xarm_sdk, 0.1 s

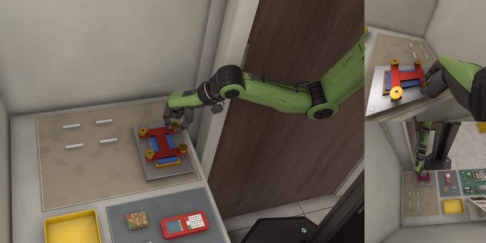R 529 -227 879, 12 14 -98, 89 -46 4, 4, tips 14 33 123, 17 59 125, 6 44 65, -10 42 58. Base. Camera 671 475 1706, -15 -65 -74, -99 10 11
arm.set_servo_cartesian([528.6, -226.6, 878.7, 177.4, -10.6, 63.2])
arm.set_gripper_position(32)
arm.move_thumb(13.7, 32.8, 123.5)
arm.move_index(17.2, 59.3, 124.8)
arm.move_middle(6.5, 43.6, 65.1)
arm.move_ring(-10.4, 41.6, 57.9)
base.move(0.0, 0.0, 0.0)

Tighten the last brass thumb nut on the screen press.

arm.set_servo_cartesian([522.7, -236.7, 878.0, 177.7, -15.6, 56.6])
arm.set_gripper_position(0)
arm.move_thumb(17.4, 59.0, 113.3)
arm.move_index(20.4, 33.6, 113.1)
arm.move_middle(6.5, 43.6, 63.5)
arm.move_ring(-10.4, 42.2, 56.7)
